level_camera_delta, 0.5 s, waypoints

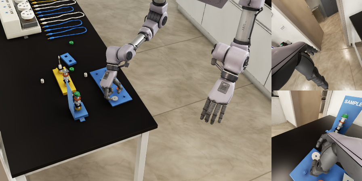R -39 1250 1217, 35 90 -25, -68 6 -73, 27, tips 16 17 108, 24 75 110, 5 43 74, -11 40 66, -27 38 59. L 349 969 897, 0 100 0, 55 0 84, 96, tips 15 12 123, 26 -105 124, 5 -106 125, -16 -106 122, -40 -102 103. Base. Camera 1285, 4 70 71, 100 -5 0

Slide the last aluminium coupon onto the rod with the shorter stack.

R500510502500500500498t500503500i500498500m500500500r500500500l500500500 L500499500 B500500500
